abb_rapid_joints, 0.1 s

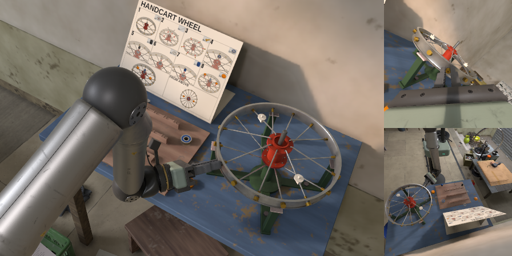R joints 9 57 7 121 36 -92 129, 598 -168 131, 74 -67 1, -48 -52 70, 12. Torso joints 547. Camera 37 -334 916, 61 26 -75, 48 -87 9
MoveAbsJ [9.4,56.9,7.2,120.8,36.2,-92.1,128.9], vmax, fine, tool0;
g_MoveTo 11.9;
Set_torso [547.2];

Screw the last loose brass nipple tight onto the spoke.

MoveAbsJ [9.5,56.9,7.2,120.6,36.1,-92.0,128.9], vmax, fine, tool0;
g_MoveTo 26.9;
